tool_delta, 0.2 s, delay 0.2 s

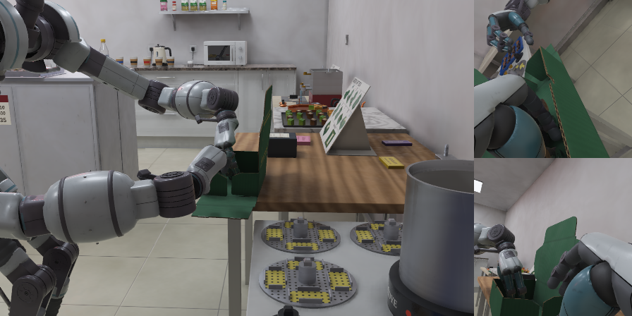R -67 347 1178, 7 55 83, 57 -71 42, 43, tips 21 26 153, 30 90 154, 6 90 154. L -16 418 1451, 28 96 -6, 7 4 100, 12, tips 21 -41 153, 30 -72 154, 6 -76 155. Base. Camera 492, 0 25 97, 100 1 0

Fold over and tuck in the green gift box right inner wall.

R481476482509480473500t500500500i500499500m500499500 L503502512499500500506t501502500i501493502m500500500 B500500500
